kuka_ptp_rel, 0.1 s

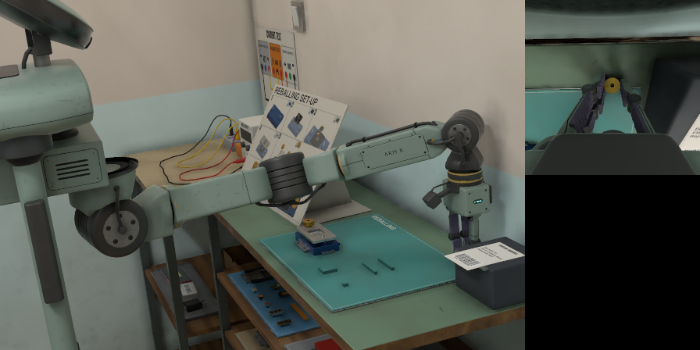R joints -12 89 71 56 -78 -105 -41, 868 -162 24, 0 0 -100, -1 -100 0, 25. Torso joints 578. Camera 111 -1446 638, 26 92 -27, 95 -30 -11

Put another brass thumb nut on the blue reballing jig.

PTP_REL {A1 0.18, A2 0.39, A3 -0.26, A4 -0.34, A5 -0.08, A6 -0.37, A7 0.13}
GRIP(20.1)
